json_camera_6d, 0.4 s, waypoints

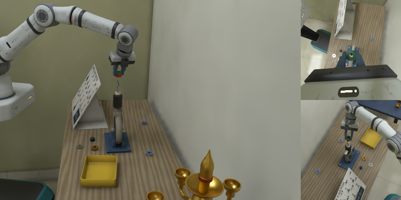R -152 -131 1420, -26 64 72, 90 -11 42, 27. Camera 767, 6 -93 -36
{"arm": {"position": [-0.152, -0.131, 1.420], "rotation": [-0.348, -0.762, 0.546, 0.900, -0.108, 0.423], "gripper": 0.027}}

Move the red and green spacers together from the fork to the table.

{"arm": {"position": [-0.131, 0.002, 1.374], "rotation": [-0.113, -0.776, 0.621, 0.986, -0.009, 0.168], "gripper": 0.000}}
